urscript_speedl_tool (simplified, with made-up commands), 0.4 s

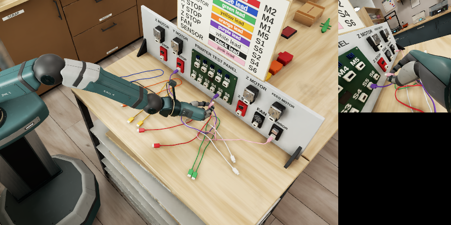R 151 913 749, 68 41 61, 66 3 -75, 1, tips 15 34 125, 17 56 126, 7 45 63. Base. Camera 1009, -1 78 62, 100 1 0

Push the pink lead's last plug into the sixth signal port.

speedl(in_tool([0.006, 0.018, 0.116, 0.06, -0.03, 0.04]), a=5)
rq_move(255)
set_thumb([0.000, 0.000, 0.000])
set_index([0.000, 0.000, 0.000])
set_middle([0.000, 0.000, 0.000])
set_base([0.000, 0.000, 0.000])
